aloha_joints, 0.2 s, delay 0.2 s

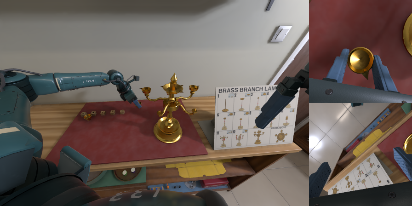R joints 139 43 -100 115 -48 97 -109, 319 -148 342, 0 0 -100, 0 100 0, 110. L joints 104 72 -112 100 -82 55 -13, 507 343 108, 35 -27 -90, -61 -79 0, 40. Torso joints 346. Base. Head 26 37. Camera 107 38 488, 72 35 -60, 44 -90 0
[1.813, 1.256, -1.951, 1.754, -1.430, 0.962, -0.219, 0.36, 2.429, 0.744, -1.753, 2.002, -0.834, 1.689, -1.898, 1.00, 0.346, 0.000, 0.000, 0.000, 0.451, 0.649]

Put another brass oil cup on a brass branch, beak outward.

[1.979, 1.359, -1.900, 2.061, -1.474, 1.124, 0.029, 0.27, 2.431, 0.743, -1.751, 1.998, -0.831, 1.693, -1.899, 1.00, 0.345, 0.000, 0.000, 0.000, 0.450, 0.649]
